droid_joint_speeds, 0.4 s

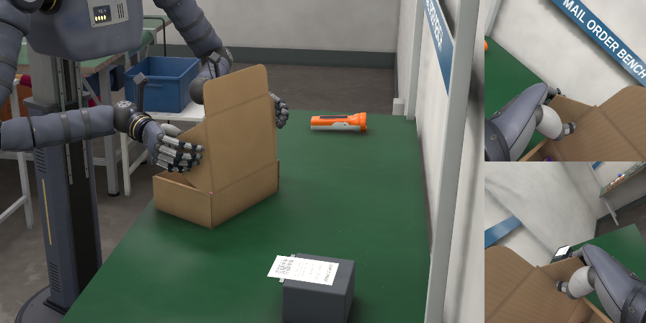R joints 13 35 -57 117 130 71 -15, 524 -134 951, 86 46 -22, 48 -88 3, 22, tips 15 27 125, 21 64 126, 4 65 125, -13 62 123, -28 71 109. L joints 11 35 -55 117 129 71 -15, 522 145 950, 87 -44 -22, -46 -89 -3, 35, tips 15 -21 124, 21 -72 126, 4 -70 126, -12 -70 122, -27 -74 110. Torso joints 750. Base. Camera 1456 -1183 1478, -57 73 -37, 79 61 -1

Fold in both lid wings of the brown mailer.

[-0.14, 0.25, -0.05, 0.13, -0.17, 0.04, 0.12, 0.50, 0.001, -0.008, 0.000, 0.000, 0.017, -0.003, 0.000, 0.023, 0.000, 0.003, 0.012, -0.005, 0.000, 0.023, -0.004, -0.18, 0.28, 0.01, 0.13, -0.16, -0.04, 0.15, 0.49, 0.001, -0.004, 0.000, 0.000, -0.004, 0.000, 0.000, -0.004, 0.000, -0.002, -0.005, 0.000, -0.001, -0.007, 0.000, 0.000, 0.000, 0.000, 0.000]
